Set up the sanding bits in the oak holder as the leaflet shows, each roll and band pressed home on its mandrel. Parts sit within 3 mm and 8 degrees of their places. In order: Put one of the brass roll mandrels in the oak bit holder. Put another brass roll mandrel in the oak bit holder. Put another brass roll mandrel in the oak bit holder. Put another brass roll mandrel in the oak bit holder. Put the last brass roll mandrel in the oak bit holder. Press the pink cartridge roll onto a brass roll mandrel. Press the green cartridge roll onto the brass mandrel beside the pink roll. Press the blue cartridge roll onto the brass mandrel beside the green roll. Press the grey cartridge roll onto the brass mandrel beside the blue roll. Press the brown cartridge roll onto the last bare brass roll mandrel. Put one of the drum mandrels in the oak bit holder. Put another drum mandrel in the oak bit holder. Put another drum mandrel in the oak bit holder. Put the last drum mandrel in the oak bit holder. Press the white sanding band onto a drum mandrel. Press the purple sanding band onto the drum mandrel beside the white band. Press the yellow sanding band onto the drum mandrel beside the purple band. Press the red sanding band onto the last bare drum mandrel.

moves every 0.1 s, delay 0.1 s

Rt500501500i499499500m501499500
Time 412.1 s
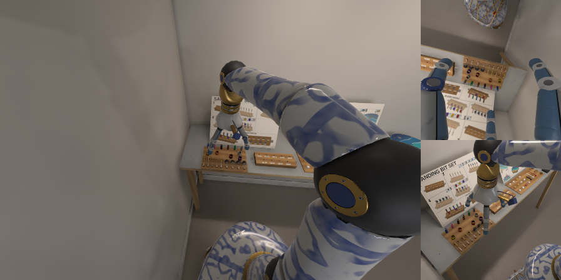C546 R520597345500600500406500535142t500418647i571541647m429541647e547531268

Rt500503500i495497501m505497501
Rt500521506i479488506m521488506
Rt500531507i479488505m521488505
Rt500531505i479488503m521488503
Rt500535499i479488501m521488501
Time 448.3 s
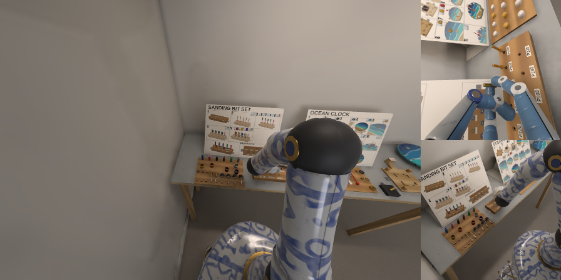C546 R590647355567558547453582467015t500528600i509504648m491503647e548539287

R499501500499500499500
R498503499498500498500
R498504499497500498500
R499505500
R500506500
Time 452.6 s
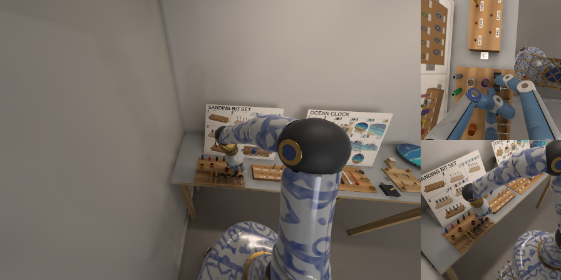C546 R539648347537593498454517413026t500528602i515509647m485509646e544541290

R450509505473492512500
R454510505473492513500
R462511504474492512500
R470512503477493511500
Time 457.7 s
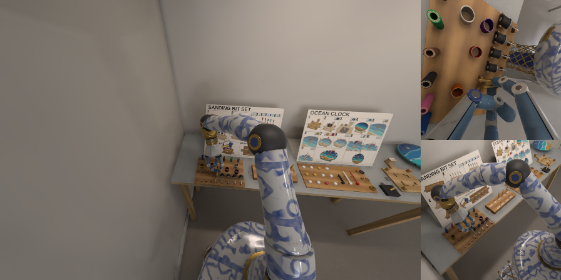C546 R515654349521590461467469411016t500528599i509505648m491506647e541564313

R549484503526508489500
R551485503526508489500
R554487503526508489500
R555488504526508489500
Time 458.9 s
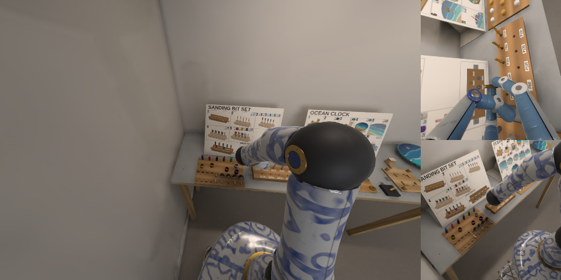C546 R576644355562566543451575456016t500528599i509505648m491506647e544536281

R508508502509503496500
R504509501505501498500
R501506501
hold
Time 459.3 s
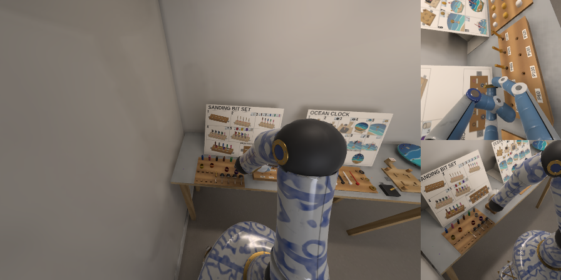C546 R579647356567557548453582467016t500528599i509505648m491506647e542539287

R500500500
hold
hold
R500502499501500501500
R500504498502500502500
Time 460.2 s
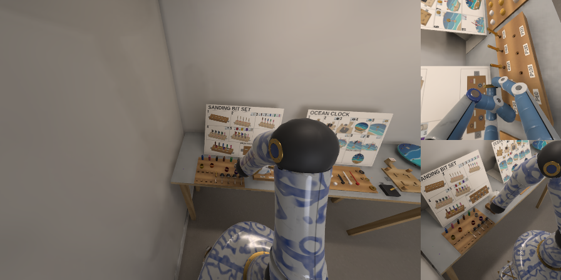C546 R580650356566557549452582469016t500528599i509505648m491506647e542540288

R500506500
R500505500
R500505500
R500505500
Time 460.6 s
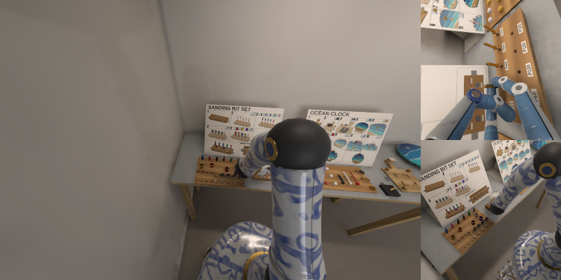C546 R579652356566557549452582469016t500527599i509505648m491506647e541542290

R500505500
hold
hold
Ri503502500m497502500
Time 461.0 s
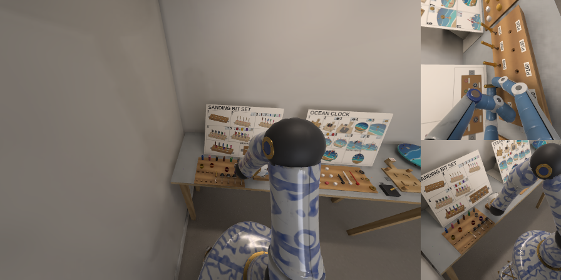C546 R579654356566557549452582469016t500528599i509505648m491506647e540543292

Ri504502500m496502500
Rt500500501
Rt500500502i504502500m496502500
Rt500500501
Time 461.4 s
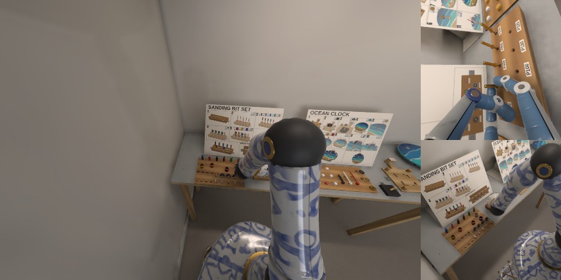C546 R579654356566557549452582469021t500527599i512507648m488508647e540543292

Rt500499498i502501499
Rt500499498m499500499
hold
Rt500500499
hold
Rt500501500
Rt500500501
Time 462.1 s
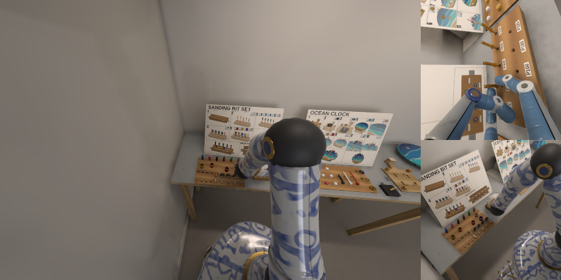C546 R579654356566557549452582469025t500527598i515508647m486509646e540543292

Rt500500502
R497498497t500500502
R493495494499500500500t500501502
R486492491497499501500t500501502
R480490489494498502500t500501502
R476490490488496504500
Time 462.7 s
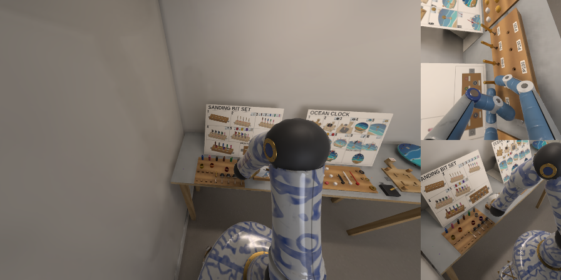C546 R576652353565559548451581467025t500528601i515508647m486509646e540541289

R474492492483495507500t500500501
R469494495479493509500
R465495496476492510500
R461497498475491510500
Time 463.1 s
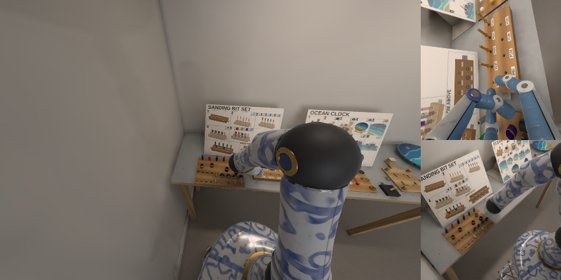C546 R565649349557573538448568447025t500528602i515508647m486509646e541536280

R460499499475491510500
R458500500475492510500
R457501500474492511500
R457503501474491511500
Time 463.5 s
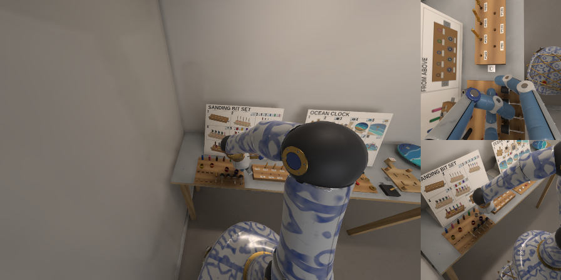C546 R548648348543589515449538422025t500528602i515508647m486509646e543537283

R458505501474491511500
R460506502474492511500
R462507503475492511500
R466509503475492511500
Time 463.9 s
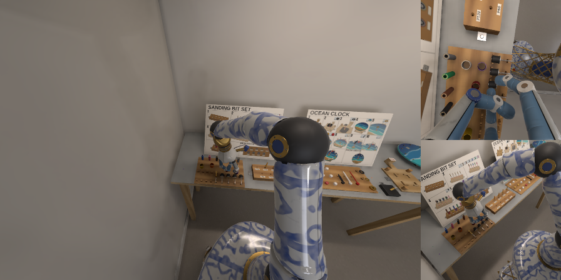C546 R530650347530594485457499410025t500528602i515508647m486509646e544546296

R470510503475492511500
R476510503477493510500
R482510503479493508500
R487510502483494507500
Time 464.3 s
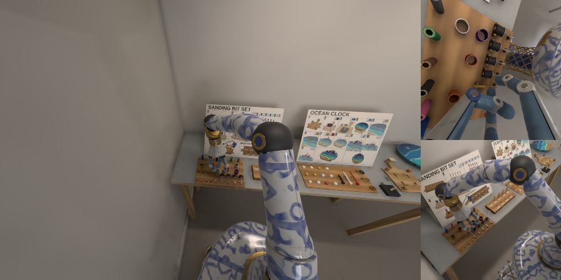C546 R517653347520588456470463412025t500528602i515508647m486509646e542562312

R491511501488496505500
R495511500493498503500
R498510500
R500506500
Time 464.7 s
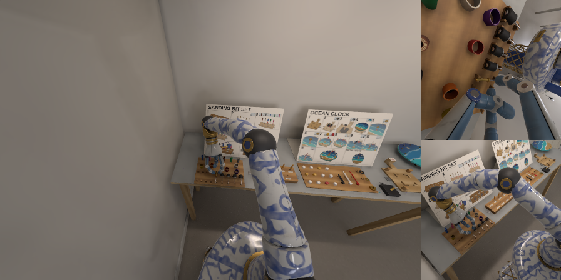C546 R512657347517580442479445419025t500528602i515508647m486509646e540575320

hold
hold
hold
R500504500
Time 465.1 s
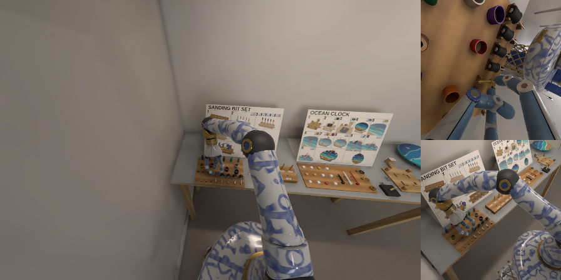C546 R512659347517579441479445419025t500528603i515508647m486509646e539576320

R500508500499501500500
R500509500
R500508500
R500507500
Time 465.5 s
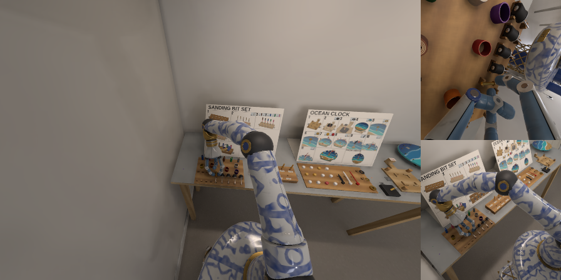C546 R512662347517579441478444420025t500528602i515508647m486509646e539578321

R500505500
hold
R500500500
hold
hold
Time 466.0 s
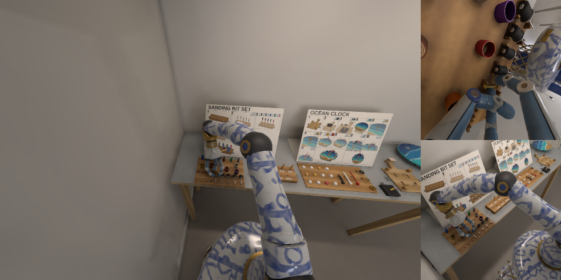C546 R512664348517579441478444420025t500528602i515508647m486509646e539579322

Ri496498500m503497500
hold
Rm503498500
Ri496498500m504498500
Ri496498500m504498500
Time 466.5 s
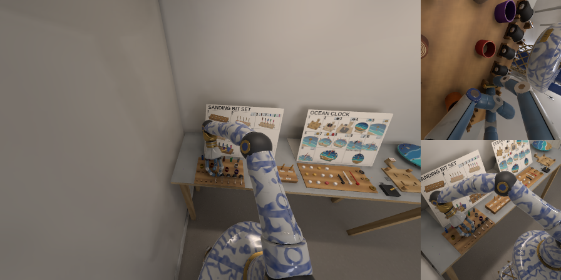C546 R512664348517579441478444420020t500528603i511506647m488506646e539579322

Ri496498500m504498500
Rt500500498i496497499m504498500
Rt500499499i495497499
Ri494497498m504498500
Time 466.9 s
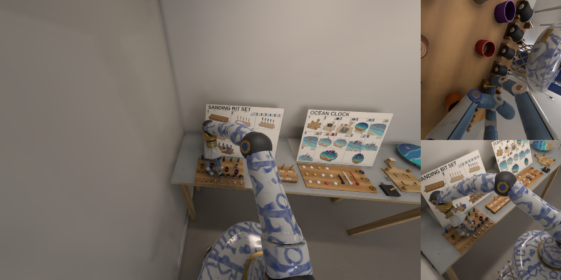C546 R512664348517579441478444420017t500528602i510505648m491505648e539579322

Rt500499499i492497497m506498499
Rt500500498i492498496m508498497
Rm508499496
hold
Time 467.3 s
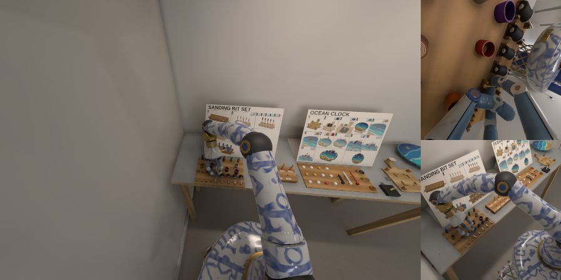C546 R512664348517579441478444420015t500527600i509504648m491504649e539579322

R500496500
R500493500
R500494500
hold
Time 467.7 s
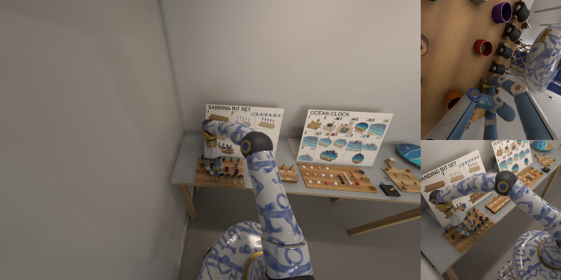C546 R512662348517579441478444420015t500527599i509504648m491504648e539578321

hold
hold
R500495499
R501490500501500500500
R505488500505501499500
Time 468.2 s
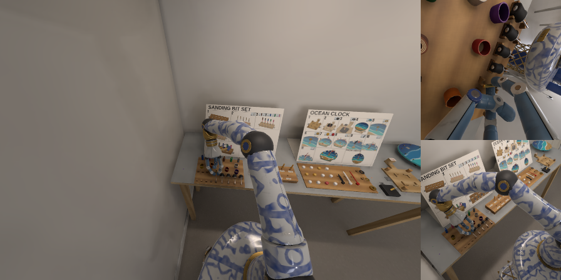C546 R512661347517579441478444420015t500527599i509504648m491504648e539578321

R509488500510503497500
R513488500515504494500
R518487501520505492500
R526486502524507491500
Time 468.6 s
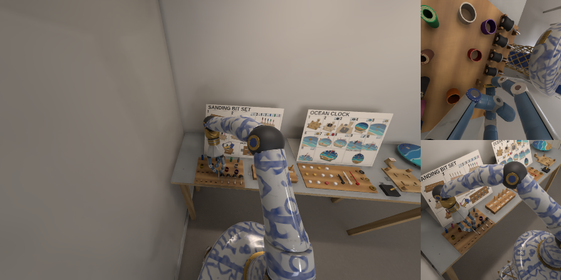C546 R517656348519587454472460413015t500527599i509504648m491504648e542568316

R532485503526507491500
R537485503526507490500
R540486504527507490500
R542487504527508490500
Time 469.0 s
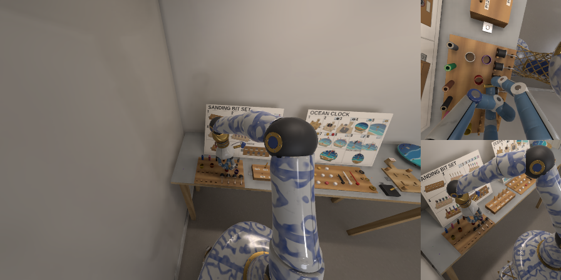C546 R531650351528595486460499408015t500527599i509504648m491504648e545549300

R543488504527508490500
R543490505527507489500
R542491505527507489500
R540494505527508489500
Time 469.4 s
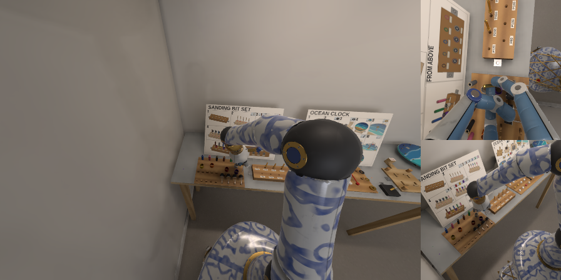C546 R550646354541589519453539421015t500527599i509504648m491504648e545538285

R536496504527508489500
R529499503525507490500
R523501503523506491500
R517503503520505492500
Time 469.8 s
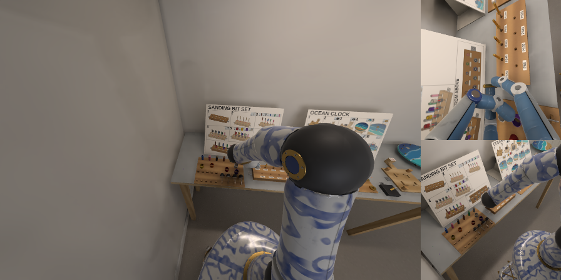C546 R564644356555571543453570446015t500527599i509504648m491504648e542535279

R511505503515504494500
R506507502509502496500
R503508501
R501505500502500499500
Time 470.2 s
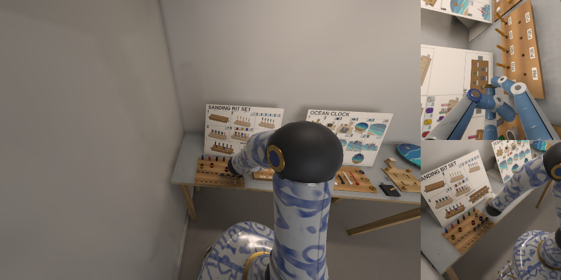C546 R568646357562558553456581462015t500527599i509504648m491504648e539538284

hold
R500500500
hold
R500501500
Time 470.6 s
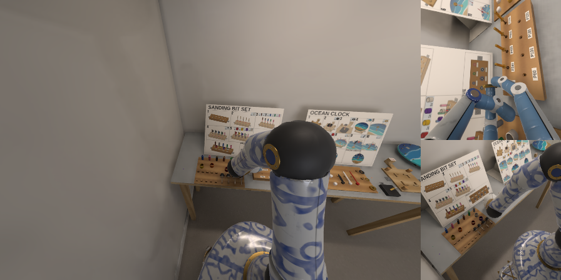C546 R569647357562557553456582463015t500527599i509504648m491504648e538539285

R500502499
R500504499500500501500
R499505499
R500506499500500501500
